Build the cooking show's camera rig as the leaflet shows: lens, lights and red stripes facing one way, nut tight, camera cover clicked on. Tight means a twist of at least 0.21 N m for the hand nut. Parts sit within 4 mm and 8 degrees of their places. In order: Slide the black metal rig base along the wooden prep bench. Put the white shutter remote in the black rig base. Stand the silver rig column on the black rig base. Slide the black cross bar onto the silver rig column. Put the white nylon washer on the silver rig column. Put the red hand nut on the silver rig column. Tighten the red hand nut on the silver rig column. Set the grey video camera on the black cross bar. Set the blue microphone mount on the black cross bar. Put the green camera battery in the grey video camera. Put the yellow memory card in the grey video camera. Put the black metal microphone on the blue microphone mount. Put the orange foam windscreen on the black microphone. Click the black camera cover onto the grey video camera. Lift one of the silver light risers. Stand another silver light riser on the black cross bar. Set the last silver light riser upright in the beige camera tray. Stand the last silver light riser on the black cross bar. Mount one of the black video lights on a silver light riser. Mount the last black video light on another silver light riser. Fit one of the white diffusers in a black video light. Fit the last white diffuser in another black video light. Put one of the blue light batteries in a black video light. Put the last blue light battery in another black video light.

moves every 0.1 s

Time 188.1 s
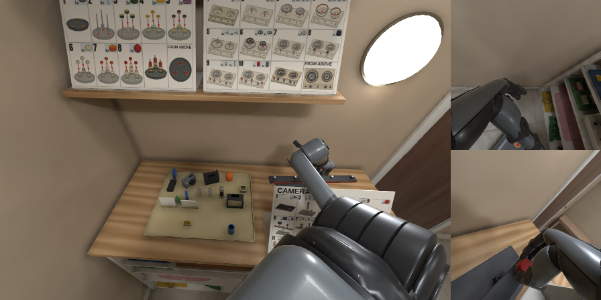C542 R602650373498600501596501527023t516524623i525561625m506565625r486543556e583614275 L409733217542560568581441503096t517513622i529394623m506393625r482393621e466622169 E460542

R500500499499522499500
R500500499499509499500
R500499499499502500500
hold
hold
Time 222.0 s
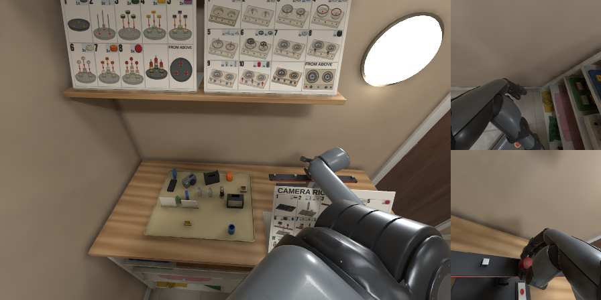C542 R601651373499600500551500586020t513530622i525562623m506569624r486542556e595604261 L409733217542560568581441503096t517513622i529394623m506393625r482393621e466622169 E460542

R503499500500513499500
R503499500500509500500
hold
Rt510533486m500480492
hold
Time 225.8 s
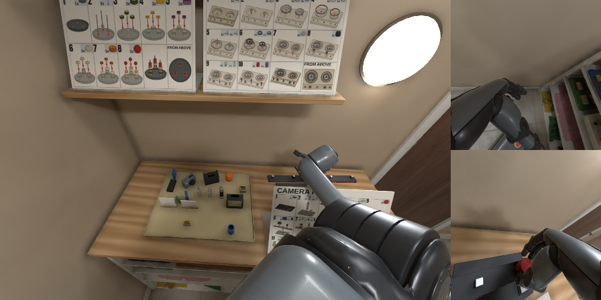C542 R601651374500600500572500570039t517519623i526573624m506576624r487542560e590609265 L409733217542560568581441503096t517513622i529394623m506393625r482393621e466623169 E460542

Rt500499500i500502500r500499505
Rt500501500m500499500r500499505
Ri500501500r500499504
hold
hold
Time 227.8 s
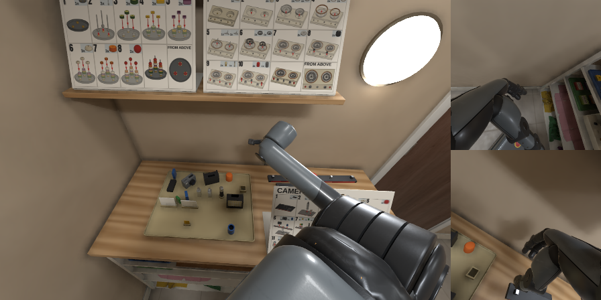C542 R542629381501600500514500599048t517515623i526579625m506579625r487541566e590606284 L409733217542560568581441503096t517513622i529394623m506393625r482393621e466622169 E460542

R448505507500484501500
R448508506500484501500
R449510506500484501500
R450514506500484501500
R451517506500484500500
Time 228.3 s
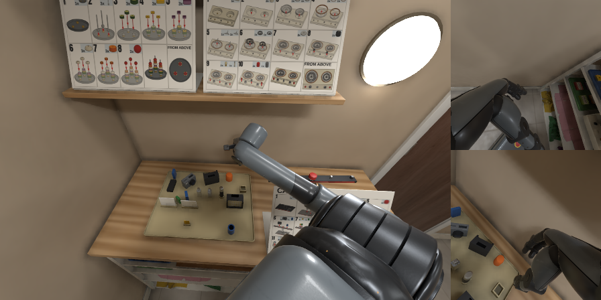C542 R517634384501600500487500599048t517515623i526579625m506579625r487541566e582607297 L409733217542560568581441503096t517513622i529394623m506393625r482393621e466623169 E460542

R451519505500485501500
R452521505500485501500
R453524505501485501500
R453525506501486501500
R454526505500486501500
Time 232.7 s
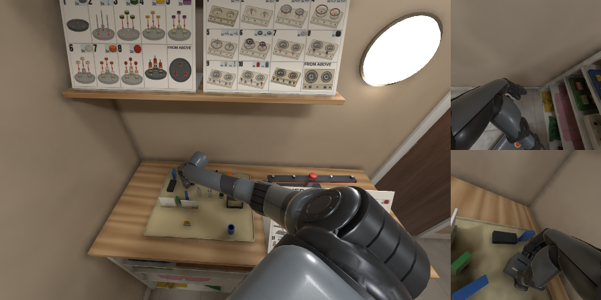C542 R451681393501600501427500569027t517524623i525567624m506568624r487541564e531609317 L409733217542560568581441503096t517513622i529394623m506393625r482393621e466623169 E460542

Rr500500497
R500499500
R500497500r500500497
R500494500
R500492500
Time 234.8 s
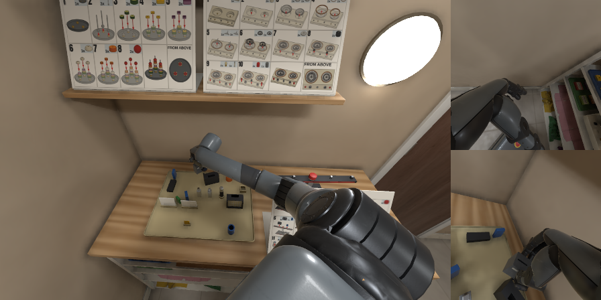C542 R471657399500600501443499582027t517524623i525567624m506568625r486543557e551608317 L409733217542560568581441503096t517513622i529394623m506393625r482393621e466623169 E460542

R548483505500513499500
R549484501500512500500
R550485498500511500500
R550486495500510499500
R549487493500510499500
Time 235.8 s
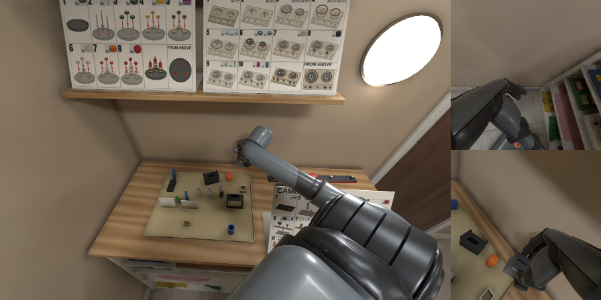C542 R522642393501600501477499597027t517524623i525567624m506568625r486543557e586603297 L409733217542560568581441503096t517513622i529394623m506393625r482393621e466623169 E460542

R549490485500508499500e526490472
R548490484499507500500
R548490483499507500500
R548492483500507499500
R548494482500507499500
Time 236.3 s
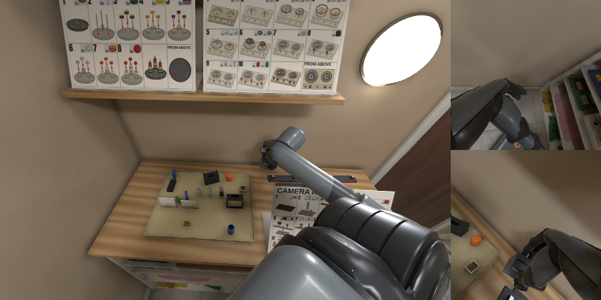C542 R552636383501600501493499600027t517524623i525567624m506568625r486543557e598598279 L409733217542560568581441503096t517513622i529394623m506393625r482393621e466622169 E460542

R546496482499507499500
R544499483499507499500
R538501486500506500500
R530503489500504500500e505494480
R520504493500503499500e504494488
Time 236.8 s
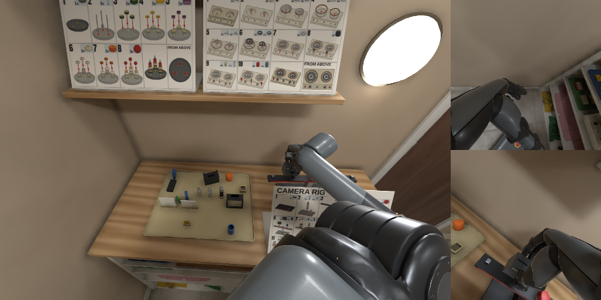C542 R574636375501600501504499600027t517524623i525567624m506568625r486543557e602595264 L409733217542560568581441503096t517513622i529394623m506393625r482393621e466623169 E460542

R511504496e501498493
R505502498
R503501499
hold
hold
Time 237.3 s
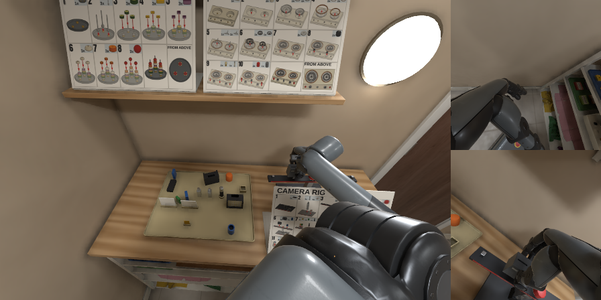C542 R577637373502600501506499600027t517524623i525567624m506568625r486543557e602595262 L409733217542560568581441503096t517513622i529394623m506393625r482393621e466623169 E460542

hold
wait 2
R499500499500501500500
R499502499
R500504499500501500500
R500505499
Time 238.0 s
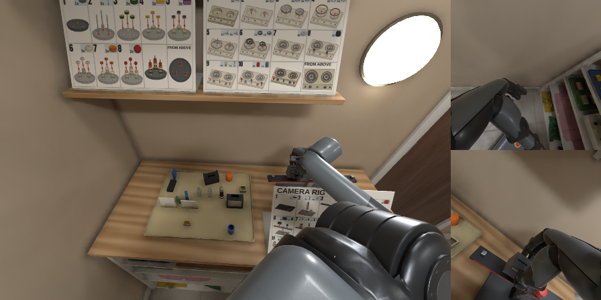C542 R577639373502600501507499600027t517524623i525567624m506568625r486543557e601595262 L409733217542560568581441503096t517513622i529394623m506393625r482393621e466623169 E460542

R500504499
R500503500
R500503500
R500503500t503522494
R500504500
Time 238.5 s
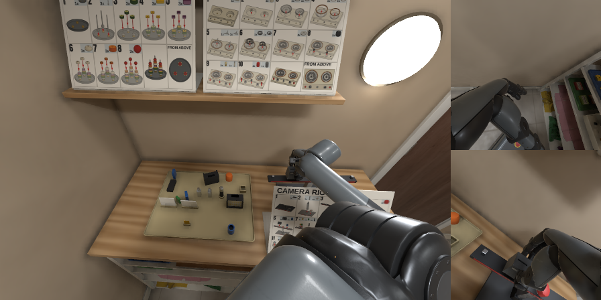C542 R577641373502600501507499600027t517524623i525567624m506568625r486543557e601596261 L409733217542560568581441503096t517513622i529394623m506393625r482393621e466623169 E460542

R500504500
R500503500
R499503500
R499504500
R500504499
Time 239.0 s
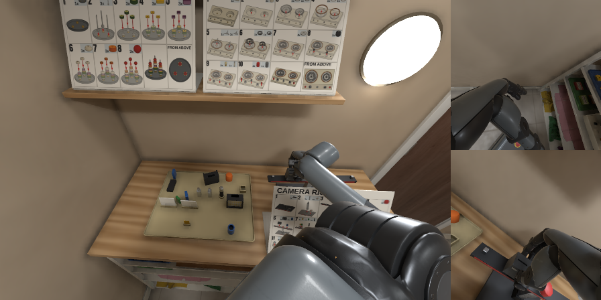C542 R577643373502600501507499600027t517524623i525567624m506567625r486543557e600597261 L409733217542560568581441503096t517513622i529394623m506393625r482393621e466623169 E460542

R500502499
hold
R500500500
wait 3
Rt502517496i499492498m500491497
R500500500t501506499i500497499m500497499
Rt500499500i500501500m500501500
Rt500499500i500501500
Rt500499500i500502500m500502500
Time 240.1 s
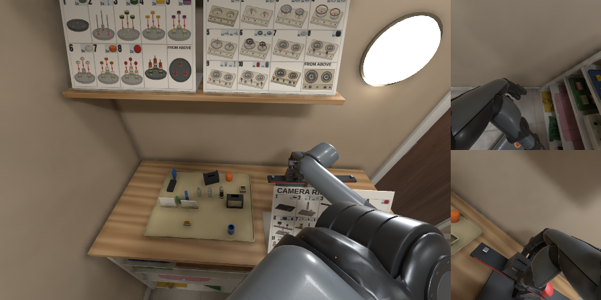C542 R577644373502600501507499600031t517522624i525569625m506569625r486543557e600597261 L409733217542560568581441503096t517513622i529394623m506393625r482393621e466623169 E460542

Rt500498500i500502500m500502500
Rt500495500i501506500m500506500r500499502
Rt500493500i501507500m500508500r500499505
Rt500495500m500506500r500498506
Rt500498500i500503500r500498506
Rr500499505
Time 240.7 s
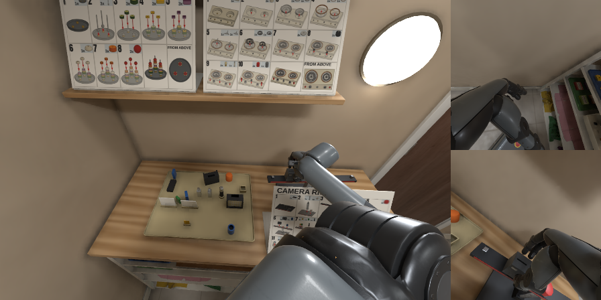C542 R577644373502600501507499600045t517516624i526576625m506577625r487541563e600597261 L409733217542560568581441503096t517513622i529394623m506393625r482393621e466623169 E460542

Rt500501500i500501500r500500504
R500499500
R500493500
R499485499
R492478498500502500500
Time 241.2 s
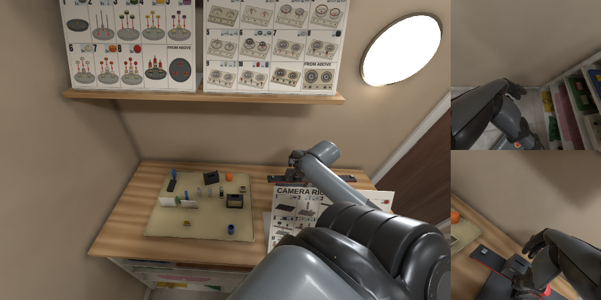C542 R577641373502600501507499600044t517517624i526577625m506577625r487541566e601596261 L409733217542560568581441503096t517513622i529394623m506393625r482393621e466622169 E460542

R484477496500504500500t500499500i500501500m500501499
R470491495500506500500
R458509494500509500500m500501500
R452520497499510500500e483521517
R452524501499510500500e480521522
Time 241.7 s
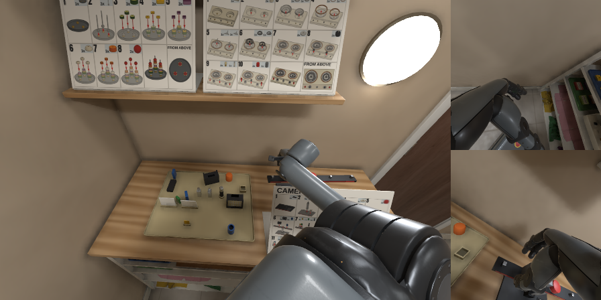C542 R559640371502600501520499598046t517516624i526578625m506578625r487541566e596603267 L409733217542560568581441503096t517513622i529394623m506393625r482393621e466623169 E460542

R453525502500509500500e477522522
R453525501500508501500
R453524497500508501500
R453523493499507501500
R453522489499507500500
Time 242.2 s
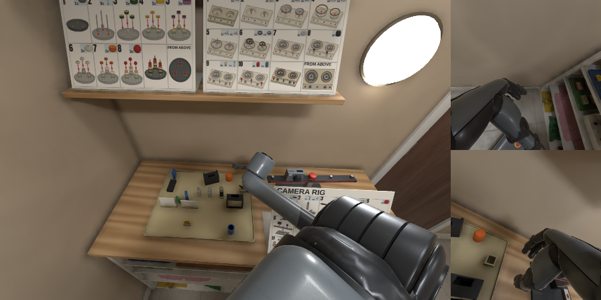C542 R536652371501600500535499594046t517516624i526578625m506578625r487541566e581615276 L409733217542560568581441503096t517513622i529394623m506393625r482393621e466622169 E460542

R455522484500507500500
R461522475500506501500e478512496
R469521466500506501500e485509489
R476519459500506500500
R481518455500505500500
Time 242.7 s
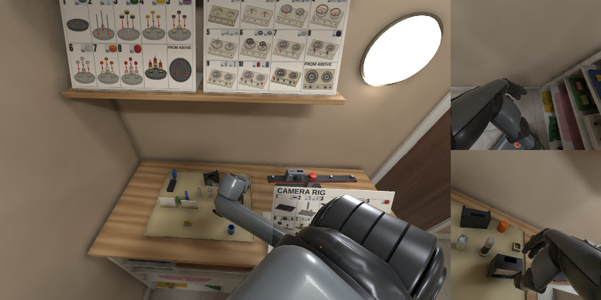C542 R513665355501600500547499588046t517516624i526578625m506578625r487541566e569622273 L409733217542560568581441503096t517513622i529394623m506393625r482393621e466622169 E460542

R486517454500505501500
R489516456499505501500
R492514462499504500500
R495511469499503500500e501499484
R498508479499502500500e502498490
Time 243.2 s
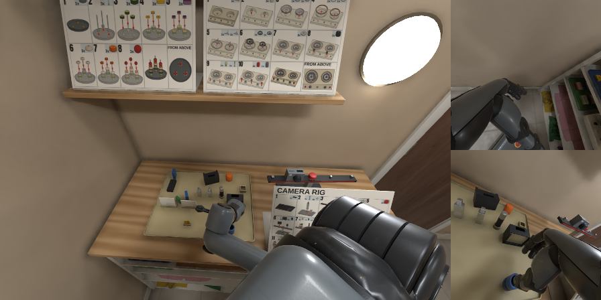C542 R508672335501600500554499584046t517516624i526578625m506578625r487541566e568623260 L409733217542560568581441503096t517513622i529394623m506393625r482393621e466623169 E460542

R499505488500502500500e501499494
R499502494500501500500
R500501496
hold
hold
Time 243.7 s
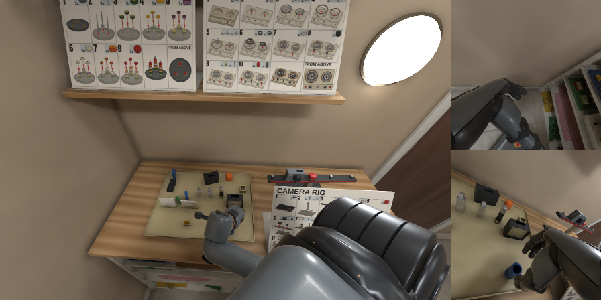C542 R507674329501600500555500583046t517516624i526578625m506578625r487541566e568622258 L409733217542560568581441503096t517513622i529394623m506393625r482393621e466623169 E460542

R500500500
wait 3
R499505500
R499512500
R499518500
R499522500
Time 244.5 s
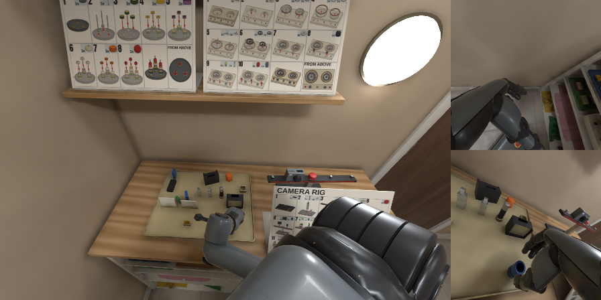C542 R507679329501600500555500583046t517516624i526578625m506578625r487541566e567623258 L409733217542560568581441503096t517513622i529394623m506393625r482393621e466623169 E460542

R500519500
R500514500
R500507500
hold
hold
Rt500505500i500495500m500495500
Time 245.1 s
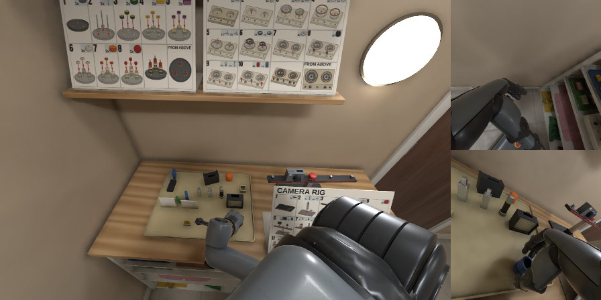C542 R507685329501600500555500583046t517516624i526578625m506578625r487541566e567623258 L409733217542560568581441503096t517513622i529394623m506393625r482393621e466623169 E460542

hold
Rt500505500i500495500m500495500
Rt500504500i500495500m500494500
Rt500504500i500495500m500495500
Rt500504500i500495500m500494500
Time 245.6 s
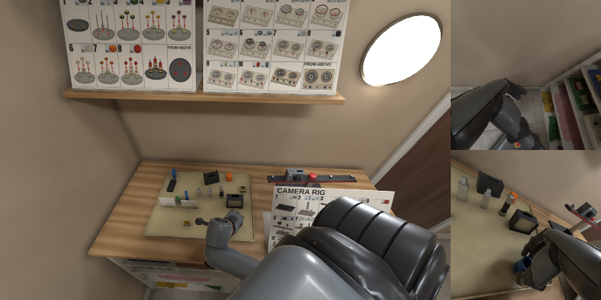C542 R507685329501600500555500583033t517522624i526571625m506571625r487541566e567623258 L409733217542560568581441503096t517513622i529394623m506393625r482393621e466623169 E460542

Rt500504500i500495500m500494500
Rt500504500i500495500m500494500
Rt500501500i500495500m500499500
Rt500499500i500495500
Rt500503499i500499500m500497499
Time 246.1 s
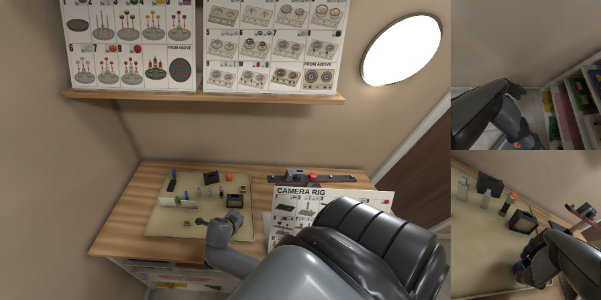C542 R507685329501600500555500583025t517524624i525564625m506566625r487541566e567623258 L409733217542560568581441503096t517513622i529394623m506393625r482393621e466623169 E460542

Rt500509498i500499499m500495498r500500499
Rr500500497
Ri500498499
Ri500497499m500495498r500500497
Rr500500497
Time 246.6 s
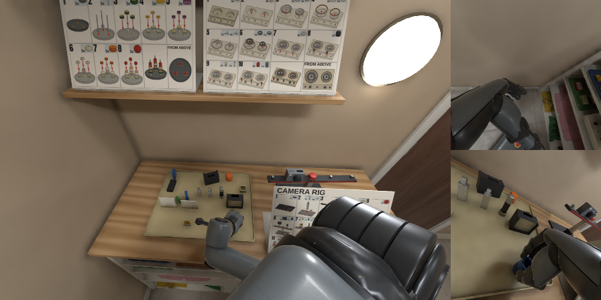C542 R507685329501600500555500583023t517525623i525564624m506565625r487541564e567623258 L409733217542560568581441503096t517513622i529394623m506393625r482393621e466623169 E460542

Rt501508498
R500498500r500500497
R500495500t501509498r500500497
R500494500
R500493500m500494498r500501497
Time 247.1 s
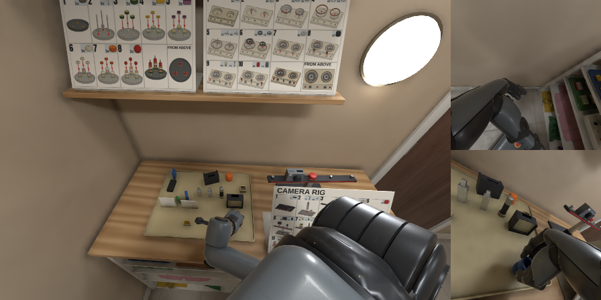C542 R507683329501600500555500583023t517526623i525564624m506565625r487541559e567623258 L409733217542560568581441503096t517513622i529394623m506393625r482393621e466623169 E460542

R500493500
R500495500
Rt500509498i500497499r500501499
Rt500510498
hold
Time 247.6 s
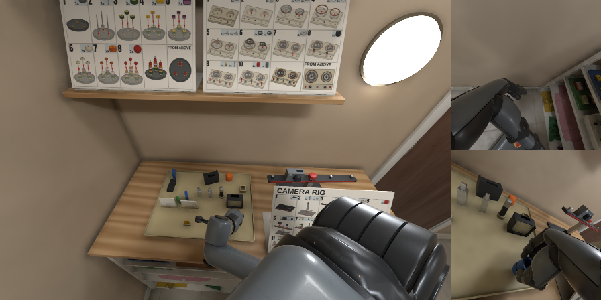C542 R507681329501600500555500583023t517526623i525564624m506565625r486542557e567623258 L409733217542560568581441503096t517513622i529394623m506393625r482393621e466623169 E460542

Rr500501500
R500496500t501510498i500496499
R501488502m500493498
R504480508e503499506
R507476517500501499500e503500510
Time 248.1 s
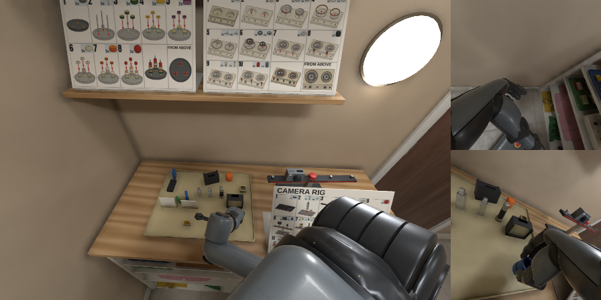C542 R507678330501600500555500583022t517526623i525564624m506565625r486543557e568623259 L409733217542560568581441503096t517513622i529394623m506393625r482393621e466622169 E460542

R512474527500503499500e500501513
R517473536500503500500e500501517
R522473540500503500500e501500519
R525473539501504499500e502499520
R527473537501504499500e503498520
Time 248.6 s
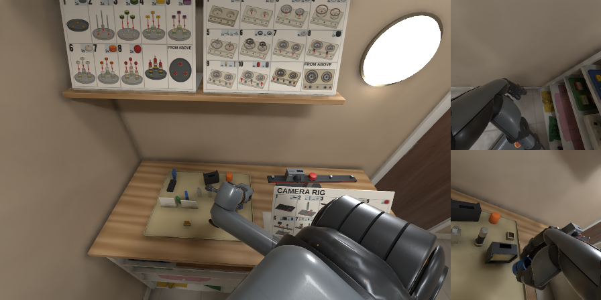C542 R518662349501600500560499580022t517526623i525564624m506565625r486543557e568623268 L409733217542560568581441503096t517513622i529394623m506393625r482393621e466623169 E460542

R529473536500504499500e504497519
R533472533500504499500e506496517
R536472528501504499500e509495513
R539472520501504500500e512494507
R543471512501504500500e515492501
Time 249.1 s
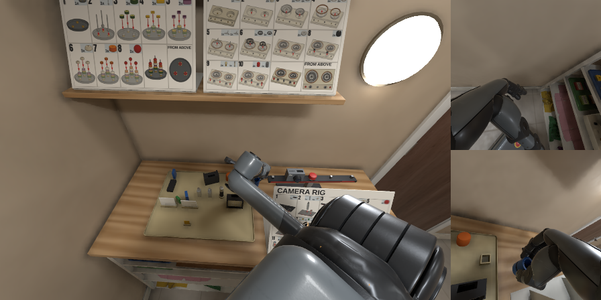C542 R534648364502600500566498575022t517526623i525564624m506565625r486543557e572620276 L409733217542560568581441503096t517513622i529394623m506393625r482393621e466623169 E460542

R546471505501504499500e516491497
R546471502500505499500e516491495
R547474500500505499500e515492493
R549479498501505499500e516492489
R550486496501505499500e515492485
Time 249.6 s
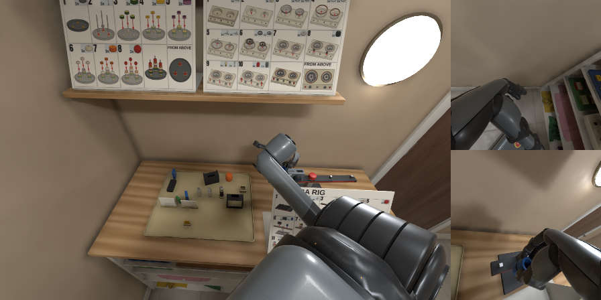C542 R562632366502600501573498569022t517526623i525564624m506565625r486543557e581616272 L409733217542560568581441503096t517513622i529394623m506393625r482393621e466622169 E460542

R553493495500506499500e513492483
R554498497500506499500e511492484
R554500500500506498500e510492488
R553503503500507498500e509493493
R552508507501507499500e507494497
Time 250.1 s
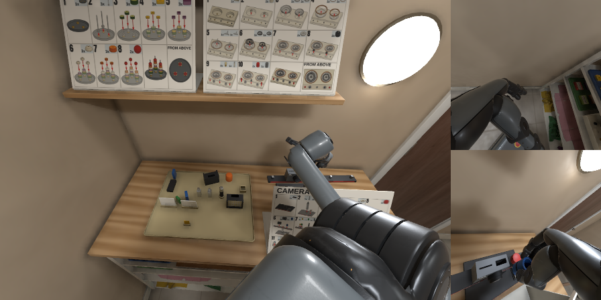C542 R589631365504600500579497561022t517526623i525564624m506565625r486543557e587612265 L409733217542560568581441502096t517513622i529394623m506393625r482393621e466623169 E460542

R550512510501506499500e506495502
R548513512500506499500e506495507
R543514512500505499500
R535513512501504499500
R525511509501503499500
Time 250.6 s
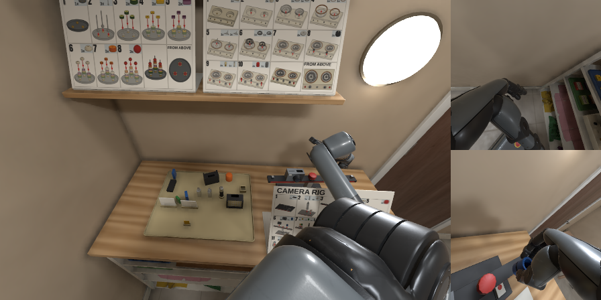C542 R615637370504600500585496552022t517526623i525564624m506565625r486543557e590609268 L409733217542560568581441503096t517513622i529394623m506393625r482393621e466623169 E460542

R514508505501502499500
R507505503
R503503501
R501501501
R500501500
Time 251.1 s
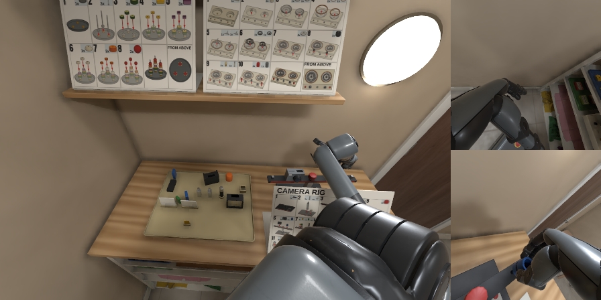C542 R621641372505600501586495550022t517526623i525564624m506565625r486543557e590609270 L409733217542560568581441503096t517513622i529394623m506393625r482393621e466623169 E460542

hold
R500501500500501500500
R500500500
hold
hold
hold
